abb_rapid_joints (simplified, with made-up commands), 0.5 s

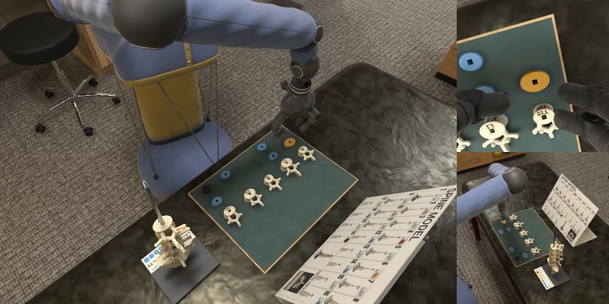R joints 109 -9 -111 105 -63 12 114, 537 276 754, 0 0 -100, 0 100 0, 45, tips 0 -34 159, 15 33 160, -15 33 160. Torso joints 522. Base. Camera 1097 -186 1551, -56 23 -79, 41 91 -3
MoveAbsJ [109.2,-9.3,-110.6,104.7,-62.6,12.5,113.8], v10, fine, tool0;
g_MoveTo 45.0;
Set_thumb [0.0,-34.4,158.6];
Set_index [15.2,33.1,160.0];
Set_middle [-15.2,33.0,159.8];
Set_torso [521.8];
Set_base [0.0,0.0,0.0];

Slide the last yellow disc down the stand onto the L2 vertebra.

MoveAbsJ [104.7,-11.3,-115.1,102.7,-60.1,8.1,112.2], v150, fine, tool0;
g_MoveTo 45.2;
Set_thumb [0.0,-34.6,158.7];
Set_index [15.2,33.2,159.4];
Set_middle [-15.2,33.3,159.6];
Set_base [0.0,-0.1,0.0];
